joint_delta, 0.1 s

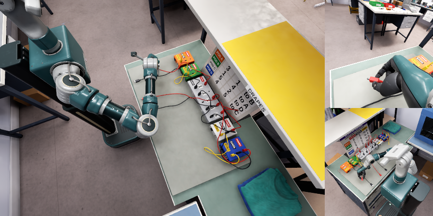R joints 58 43 -74 118 72 -51 31, 413 52 918, -32 30 -90, 69 72 -1, 3, tips 16 33 124, 16 57 126, 6 45 63, -10 43 56, -22 41 51. Torso joints 705. Base. Camera 324 -592 1723, 9 37 -92, 93 -35 -5

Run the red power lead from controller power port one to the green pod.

R564478501510393399605497t501512496i502488495m500500500r500500500l500500500 B500500500
